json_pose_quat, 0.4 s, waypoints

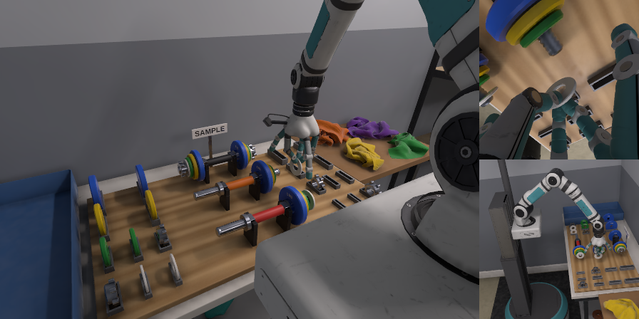R 564 -183 136, 0 -1 -100, 1 -100 1, 1, tips 0 -7 145, 93 -30 144, 5 7 147, -5 7 147, -89 -29 145. Base. Camera -9 324 561, 76 -41 -50, -46 -89 1
{"arm": {"position": [0.564, -0.183, 0.136], "rotation": [0.003, 1.000, 0.004, -0.002], "gripper": 0.001, "thumb": [0.000, -0.007, 0.145], "index": [0.093, -0.030, 0.144], "middle": [0.005, 0.007, 0.147], "ring": [-0.005, 0.007, 0.147], "little": [-0.089, -0.029, 0.145]}, "base": [0.000, 0.000, 0.000]}

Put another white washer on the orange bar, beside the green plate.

{"arm": {"position": [0.594, -0.153, 0.115], "rotation": [0.001, 1.000, 0.004, 0.000], "gripper": 0.025, "thumb": [0.000, 0.021, 0.122], "index": [0.092, -0.030, 0.144], "middle": [-0.012, -0.015, 0.124], "ring": [0.012, -0.017, 0.125]}}
